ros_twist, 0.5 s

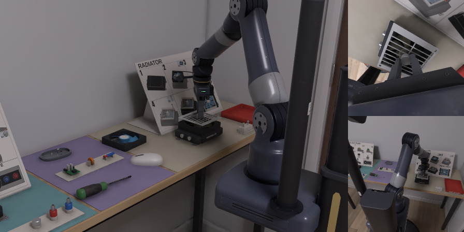R 462 -206 96, 0 0 -100, 66 -75 0, 25. Base. Camera -452 1210 692, 56 -76 -34, -80 -60 3

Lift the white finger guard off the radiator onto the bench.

twist: {linear: {x: 0.008, y: 0.193, z: 0.021}, angular: {x: 0.00, y: 0.00, z: 0.00}}
gripper: {position: 0.020}
cmd_vel: {linear: {x: 0.000, y: 0.000}, angular: {z: 0.000}}
